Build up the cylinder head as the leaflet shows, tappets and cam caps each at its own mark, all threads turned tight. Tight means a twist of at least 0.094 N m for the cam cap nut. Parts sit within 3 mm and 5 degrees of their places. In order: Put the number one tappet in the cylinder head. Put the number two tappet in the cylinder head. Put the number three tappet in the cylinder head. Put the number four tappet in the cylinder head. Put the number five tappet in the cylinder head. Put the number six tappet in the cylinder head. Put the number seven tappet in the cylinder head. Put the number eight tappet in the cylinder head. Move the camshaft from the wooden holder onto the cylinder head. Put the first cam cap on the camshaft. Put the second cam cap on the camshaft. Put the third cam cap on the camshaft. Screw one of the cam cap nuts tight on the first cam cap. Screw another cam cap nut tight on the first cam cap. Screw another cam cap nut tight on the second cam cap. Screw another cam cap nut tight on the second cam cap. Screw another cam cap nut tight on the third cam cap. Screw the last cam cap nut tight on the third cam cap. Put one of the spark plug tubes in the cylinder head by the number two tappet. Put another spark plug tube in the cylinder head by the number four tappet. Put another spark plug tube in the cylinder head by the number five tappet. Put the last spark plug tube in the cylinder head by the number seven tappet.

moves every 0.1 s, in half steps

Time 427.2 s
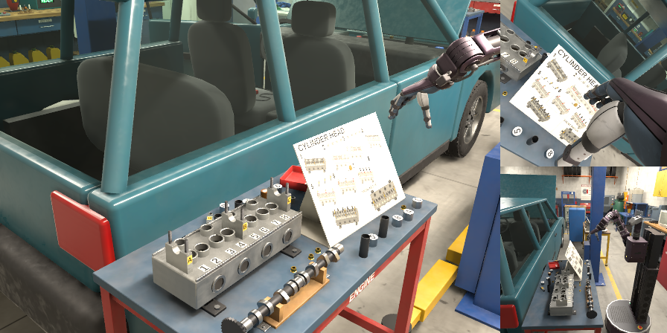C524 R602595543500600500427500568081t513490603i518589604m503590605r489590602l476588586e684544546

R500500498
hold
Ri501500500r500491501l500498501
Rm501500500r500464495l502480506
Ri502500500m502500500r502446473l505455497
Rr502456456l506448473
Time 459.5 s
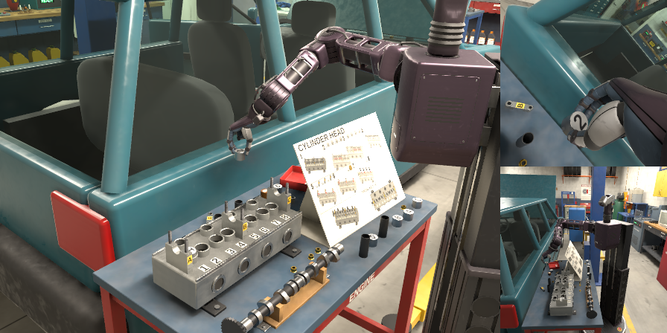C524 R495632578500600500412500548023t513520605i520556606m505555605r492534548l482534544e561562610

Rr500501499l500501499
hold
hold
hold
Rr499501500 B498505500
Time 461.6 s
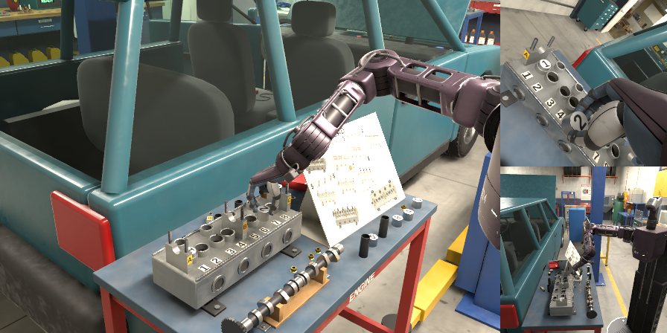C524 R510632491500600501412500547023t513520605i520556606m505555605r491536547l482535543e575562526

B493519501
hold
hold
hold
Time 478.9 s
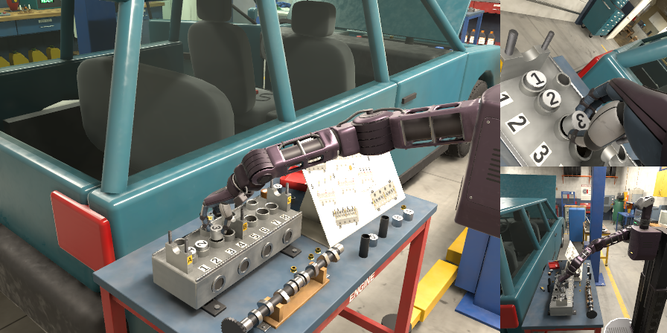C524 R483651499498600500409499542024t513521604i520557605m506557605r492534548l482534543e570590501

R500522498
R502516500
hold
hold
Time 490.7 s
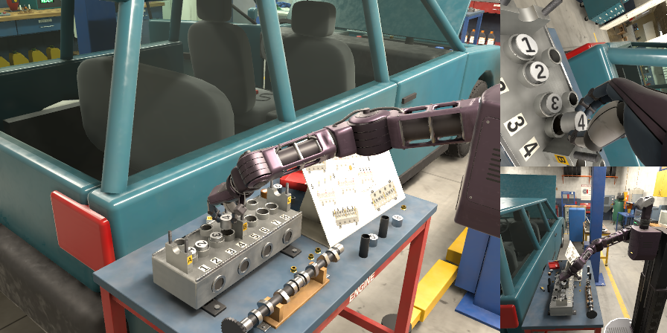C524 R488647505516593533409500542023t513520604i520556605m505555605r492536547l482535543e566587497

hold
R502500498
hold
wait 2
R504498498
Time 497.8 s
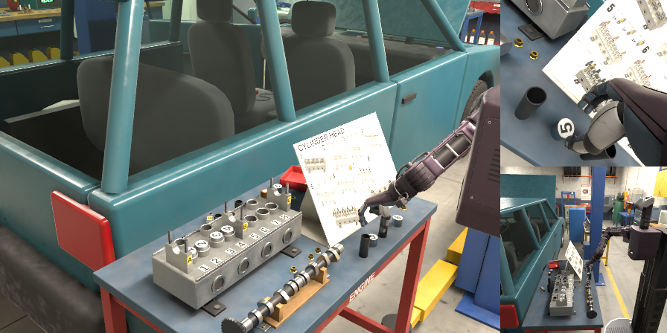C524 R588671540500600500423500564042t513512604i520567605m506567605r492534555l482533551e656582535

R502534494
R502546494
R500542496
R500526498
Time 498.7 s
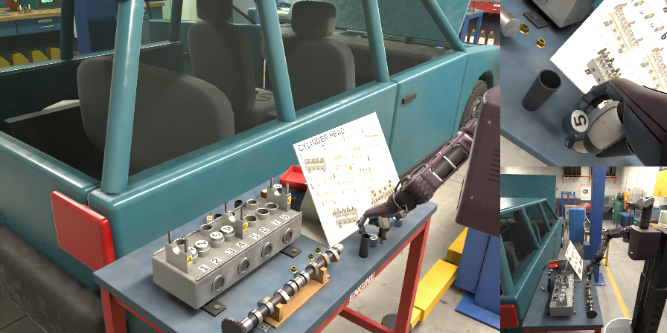C524 R588680540500600500423500564038t513514605i520565605m505565605r492534555l482533551e653588535

Rt500505500i500495500m500495500
Rt500504500i500495500m500495500
Rt500504500i500496500m500495500
Rt500504500i500496500m500495500
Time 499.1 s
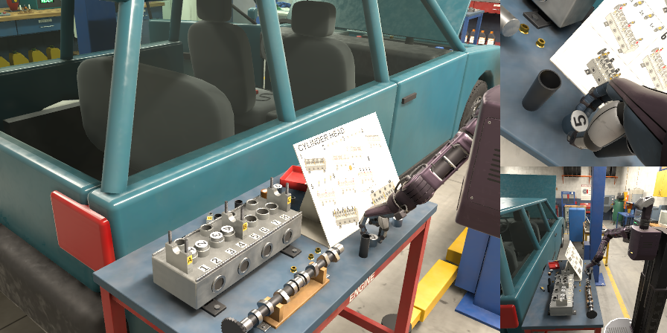C524 R588680540500600500423500564028t513519605i520559605m505559605r492534555l482533551e653588535

Rt500504500i500496500m500495500
Rt500499500i500498500m500499500
Rt500506499m500498499l500500499
Rt501512497i499496499m500496498r500500497l501500498
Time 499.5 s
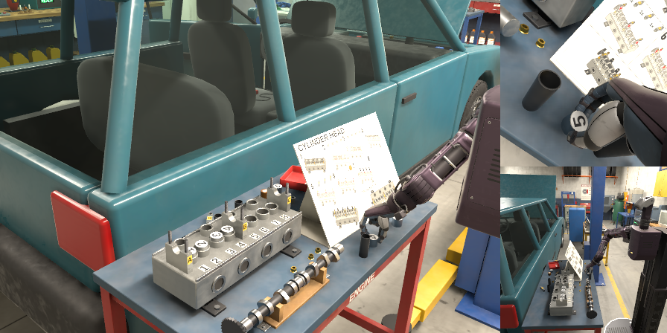C524 R588680540500600500423500564026t513519605i520558605m505557605r492534555l482533550e653588535

Rt501517495i499494498m499494497
Rt501515496m499493497l501500498
R498484498t501515496i499492498m500492497r500500498l501500498
R496458498m500492498r500500498
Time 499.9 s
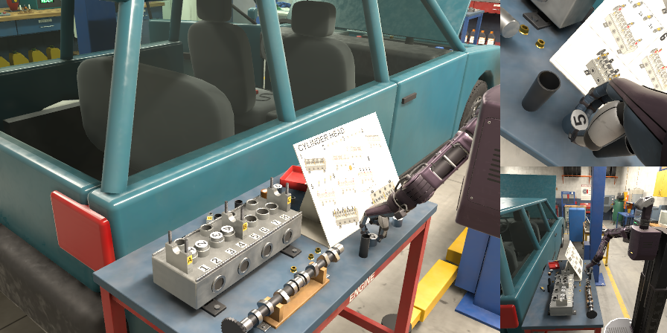C524 R588678540500600500423500564023t513522604i520558605m505557605r492534552l483533547e653587535

R486428496r500500498l500500498
R468408489r500500498l500500498e508456508
R444406483500502500500e486460514
R420422479500504500500r500500498l500500498e456478517
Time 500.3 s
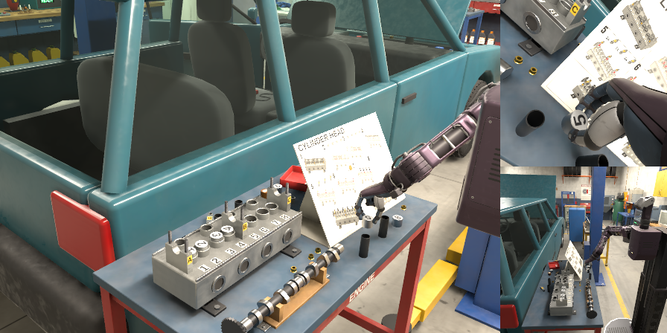C524 R583664538500600500424500565023t513521604i520558605m505556605r492534550l483533546e654580536

R402444474500504500500e426494519
R390460472500504500500e404504516
R386468472500504500500r499501499l500501499e394504512
R384472472500504500500e392504506
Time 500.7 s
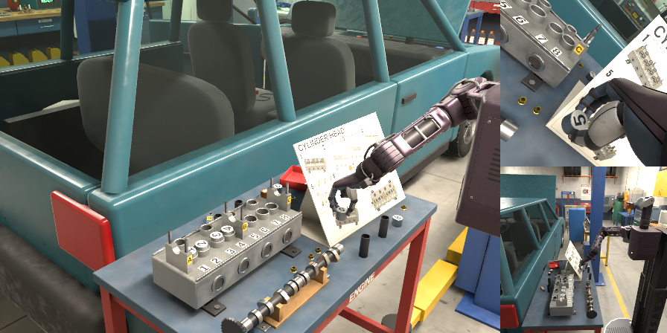C524 R561655533500600500426500567023t513521604i520558605m505556605r492534548l482533544e638580539

R388472470500504500500e394502498
R386470470500504502500e394498492
R388470470500504502500r500501499l500501499
R388472470502504500500
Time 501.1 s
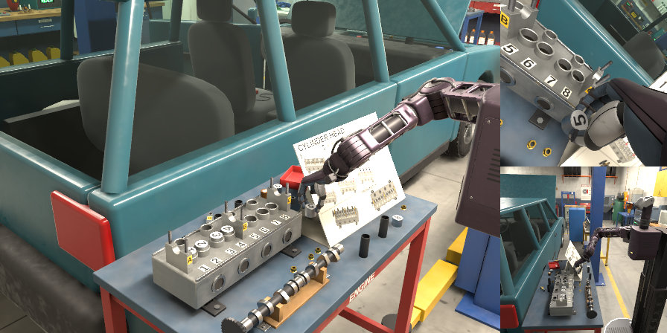C524 R540649528500600499428500569023t513521604i520558605m505556605r491535548l482534543e617580538

R388472470502504500500
R388472470502504500500
R388470470500504502500e403492458
R388470470500506502500e403492450
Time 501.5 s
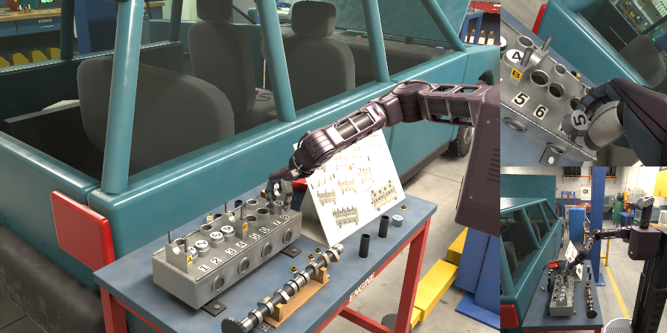C524 R518644522500600500430500571023t513521604i520558605m505556605r491535547l482535543e598579531

R388474470e405492442
R390484470502504500500
R410502475502504500500
R444528483
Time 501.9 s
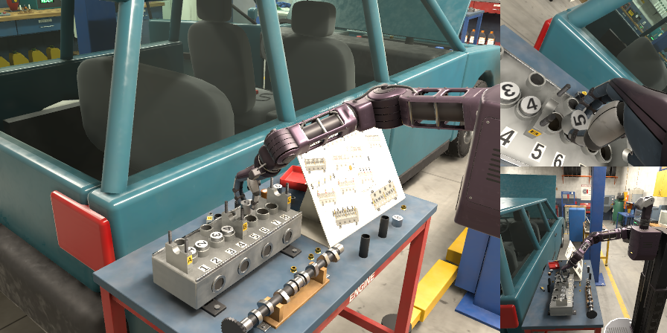C524 R499643517501600500432500573023t513521604i520558605m505556605r491535547l482535543e580579519

R476536492
R496526498
hold
hold
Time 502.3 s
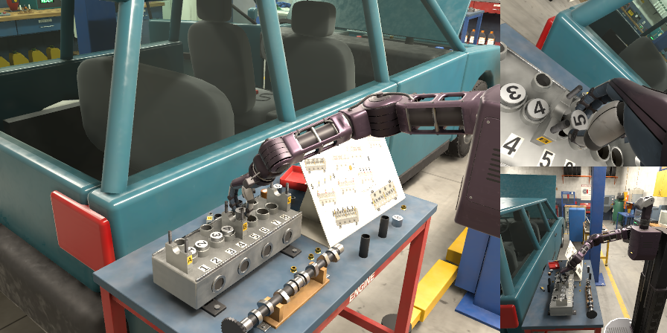C524 R498647517500600500432500573023t513521604i520558605m505556605r491535547l482535543e577583515

hold
hold
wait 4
R500504496
R498508494502500500500
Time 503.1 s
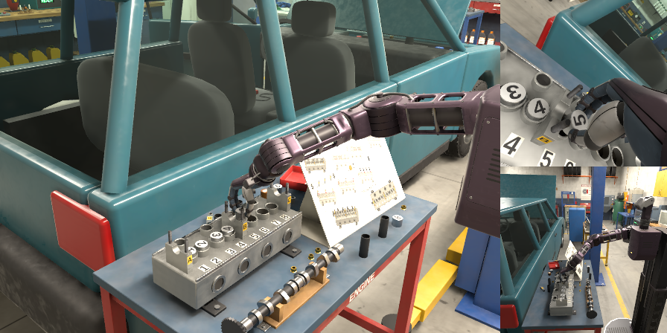C524 R498648517500600500432500573023t513521604i520558605m505556605r491535547l482535543e577583515

R498516494
R500522496
R500526498
R500526498
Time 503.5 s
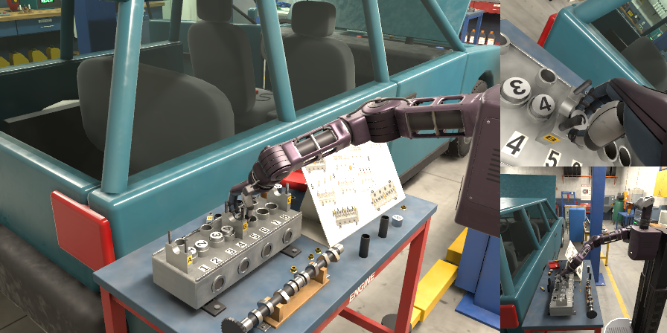C524 R497652516500600501432499573023t513522604i520558605m505556605r491535547l482535543e577585513

R502518498
hold
hold
Ri498491498r500501499
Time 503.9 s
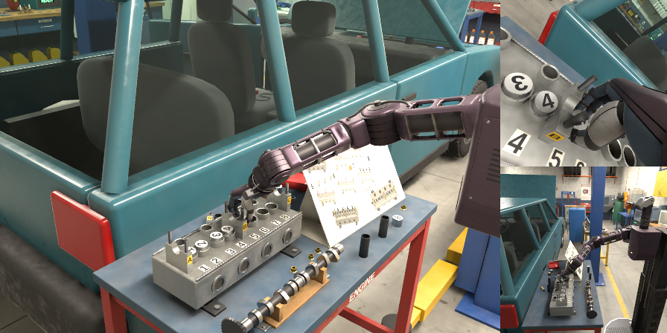C524 R497654516500600501432499573023t513522604i520558605m505556605r491535547l482535543e577587513

hold
Rt500507499i499495499m500496499
Rt500501500i501500500m500499500r500499501
Rt500498500i501502500m500502500
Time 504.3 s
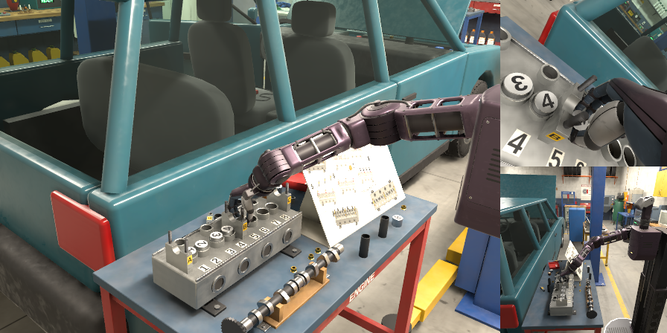C524 R497654516500600501432499573025t513521604i520558605m505557606r492536547l482535543e577587513

Rt500496500i500504500m500504500
Rt500492500i500509500m500510500r500500501l500500501
Ri499508500m500509500r500499503l500498504
Ri499504500l500499503
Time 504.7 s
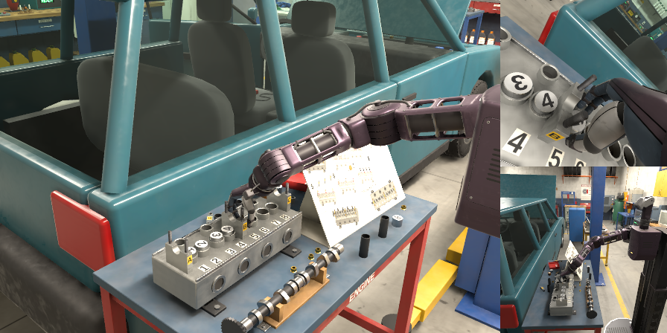C524 R498654516500600501432499573041t513513605i520567605m505566606r492534549l482534545e577587513

Rr500499506l501498503
Rl501499503
hold
Rr500500502
Rm500499500l500500501
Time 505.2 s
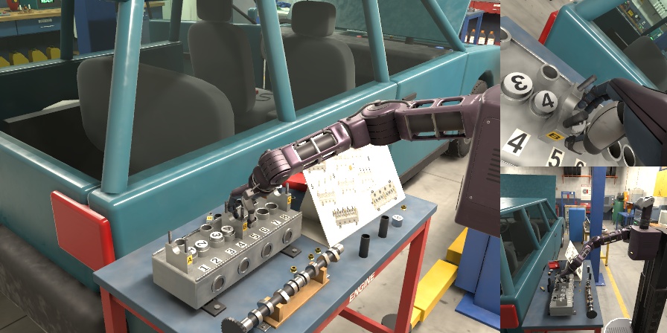C524 R498654516500600501432499573043t513512605i520567605m505567606r492534555l482532549e577587513

R500484496l500500501
R502460496
R510430494l500500501e512454528
R524408490500498500500e519440540
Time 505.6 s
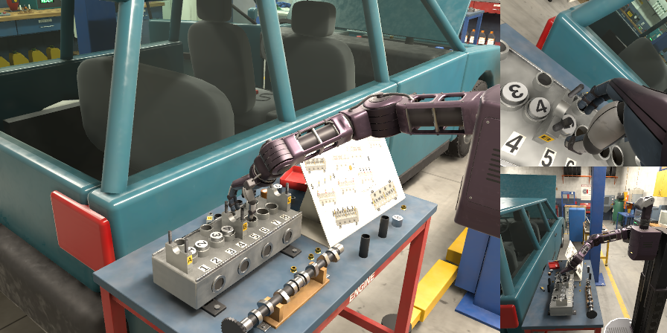C524 R498645516500600501432499573042t513512605i520567605m505566606r492534555l482532550e578583515

R544404483500490500500e537434553
R562412475500476500500
R581428469500466500500
R593442466500462500500
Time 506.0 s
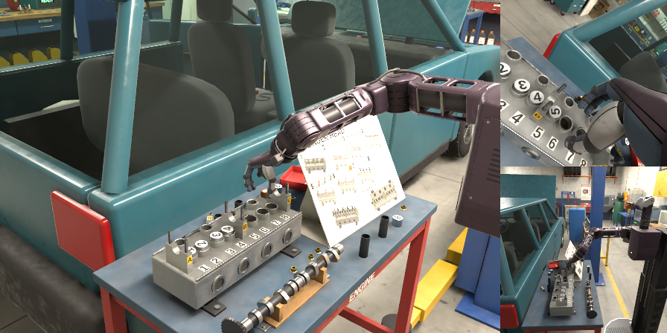C524 R511630512499600501421498562042t513512605i520567605m505566606r492534555l482532550e587572526

R601450462498462498500
R603454462498462498500e585466545
R601456462500464498500e583464539
R601456460500464498500
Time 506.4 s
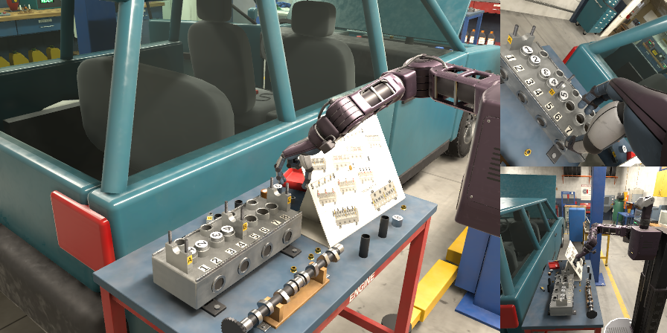C524 R530621506498600501409498541042t513512605i520567605m505566606r492534555l482532550e603566535

R601458460500464498500
R601454460498464498500
R593460464498466498500
R577466469498472498500
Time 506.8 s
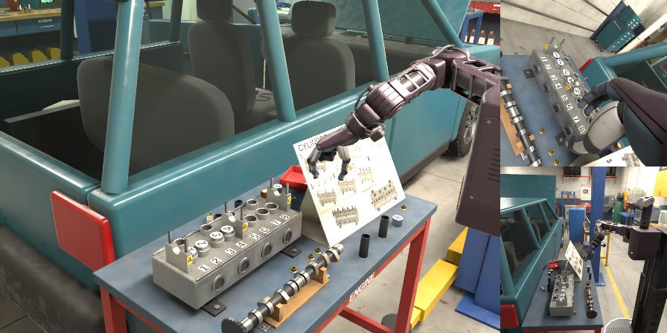C524 R548613499499600501402499520042t513512605i520567605m505566606r492534555l482532550e619561540

R550478479500482498500e546482505
R522490488500490498500e520486500
R504498494
hold
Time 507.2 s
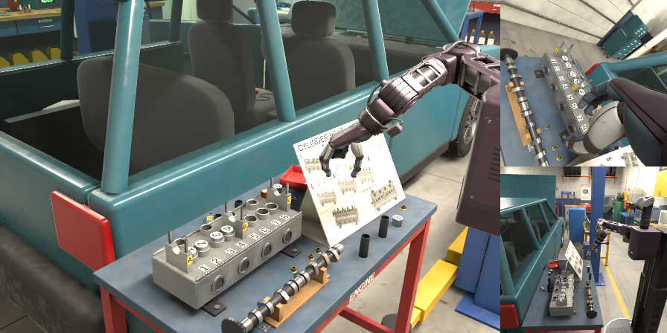C524 R552611497499600501401499514042t513512605i520567605m505566606r492534555l482532550e625558540

hold
hold
B504497500
B510493500
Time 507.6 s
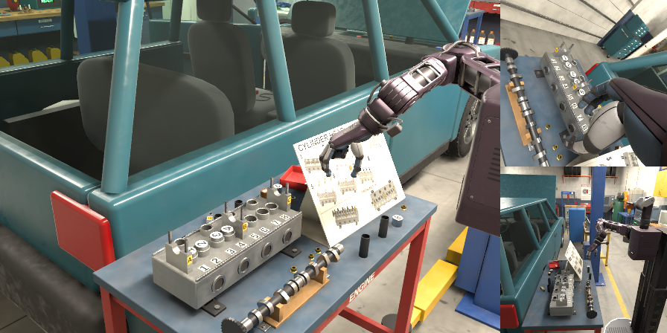C524 R553611498499600501401499514042t513512605i520567605m505566606r492534555l482532550e625558541

B518487501
B526481501
B533476501
B540471501
